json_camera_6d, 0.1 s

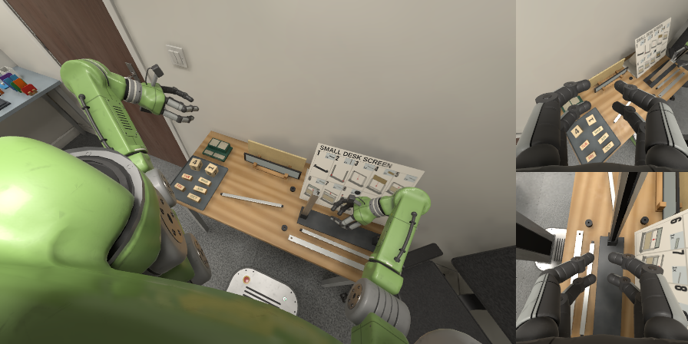R 303 166 755, -50 34 80, 29 -80 52, 19, tips 19 -18 145, 18 17 145, -18 16 145, -18 -17 145. L -224 -208 642, 67 3 74, 48 74 -47, 34, tips 19 25 146, 18 -25 146, -18 -25 146, -18 25 146. Base. Camera 1666, 0 -53 -85
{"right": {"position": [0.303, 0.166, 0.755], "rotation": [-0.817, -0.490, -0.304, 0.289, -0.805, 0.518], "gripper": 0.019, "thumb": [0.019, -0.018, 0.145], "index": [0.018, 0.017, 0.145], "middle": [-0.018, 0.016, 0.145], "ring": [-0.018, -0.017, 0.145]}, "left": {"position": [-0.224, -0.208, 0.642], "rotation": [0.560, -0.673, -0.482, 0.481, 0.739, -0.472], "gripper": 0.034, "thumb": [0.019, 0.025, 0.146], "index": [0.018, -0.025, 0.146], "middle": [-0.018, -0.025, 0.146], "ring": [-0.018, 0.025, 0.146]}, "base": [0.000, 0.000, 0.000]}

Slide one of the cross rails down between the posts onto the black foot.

{"right": {"position": [0.313, 0.197, 0.771], "rotation": [-0.874, -0.461, -0.154, 0.325, -0.790, 0.520], "gripper": 0.014, "thumb": [0.019, -0.018, 0.145], "index": [0.018, 0.016, 0.144], "middle": [-0.018, 0.015, 0.145], "ring": [-0.018, -0.016, 0.144]}, "left": {"position": [-0.224, -0.209, 0.643], "rotation": [0.560, -0.673, -0.483, 0.481, 0.739, -0.472], "gripper": 0.034, "thumb": [0.019, 0.024, 0.146], "index": [0.018, -0.025, 0.146], "middle": [-0.018, -0.025, 0.146], "ring": [-0.018, 0.024, 0.146]}, "base": [0.000, 0.000, 0.000]}
